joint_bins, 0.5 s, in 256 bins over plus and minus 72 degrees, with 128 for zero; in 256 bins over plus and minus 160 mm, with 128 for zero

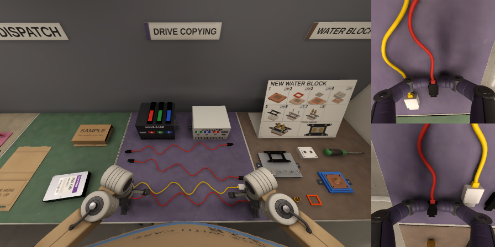R joints -6 22 -38 114 17 -104 23, 227 -263 -2, 0 -21 -98, 100 1 -1, 11, tips 0 -14 129, 0 13 129. L joints -5 18 -39 113 18 -103 23, 235 233 -1, 0 16 -99, -100 0 0, 10, tips 0 14 130, 0 -13 131. Torso joints 642. Base. Head 0 50. Camera 90 0 658, 64 0 -77, 0 -100 0

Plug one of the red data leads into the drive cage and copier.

131 127 127 130 124 125 123 0 128 128 128 128 128 128 130 127 128 129 125 125 121 0 128 114 116 128 147 107 128 128 128 128 128 128
